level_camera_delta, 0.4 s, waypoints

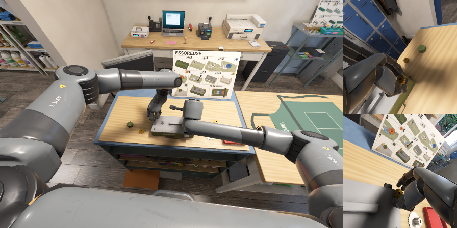R 112 558 398, -1 100 0, 44 0 90, 33, tips 17 22 123, 26 71 125, 6 72 125, -13 41 66. L -89 559 413, 0 100 0, 50 0 86, 34, tips 17 -22 123, 26 -72 125, 6 -72 125, -13 -40 67. Base. Head 6 53. Camera 643, 0 80 60, 100 0 0

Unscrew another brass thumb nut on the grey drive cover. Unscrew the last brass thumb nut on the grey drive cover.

R501501500500500499494t500504500i500495500m500494499r500500500 L500500500500500500495t500496500i500505500m500505500r500500499 B500500500
